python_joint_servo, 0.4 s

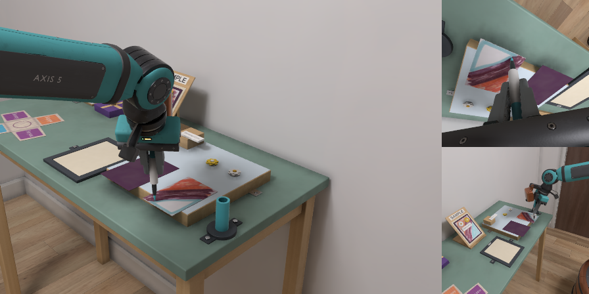R joints -13 -5 112 15 55 -43, 638 183 79, 26 28 -92, -75 66 -1, 15. Camera 200 -510 514, 60 68 -43, 76 -65 4
arm.servo_j([-0.227, -0.085, 1.955, 0.265, 0.959, -0.743])
arm.gripper.move(0.015)

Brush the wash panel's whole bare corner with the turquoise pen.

arm.servo_j([-0.163, -0.029, 1.902, 0.292, 0.984, -0.815])
arm.gripper.move(0.000)
